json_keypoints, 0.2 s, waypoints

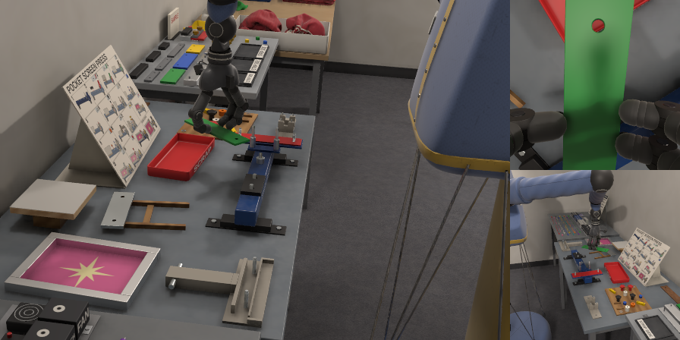R 637 -169 161, 0 1 -100, -64 -77 -1, 41, tips 0 -35 159, 15 29 161, -15 29 160. Base. Camera 395 1434 801, 8 -90 -42, -99 -11 5
{"arm": {"points": [636.6, -170.0, 280.8, 656.6, -146.0, 161.0, 617.4, -192.6, 160.6], "thumb": [0.0, -34.8, 159.5], "index": [15.2, 28.5, 160.5], "middle": [-15.2, 28.5, 160.5]}, "base": [0.0, 0.0, 0.000]}

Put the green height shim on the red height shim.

{"arm": {"points": [602.6, -226.8, 280.4, 612.9, -206.9, 160.3, 591.3, -247.4, 160.5], "thumb": [0.0, -13.0, 148.2], "index": [15.2, 11.5, 153.4], "middle": [-15.2, 11.5, 152.5]}}
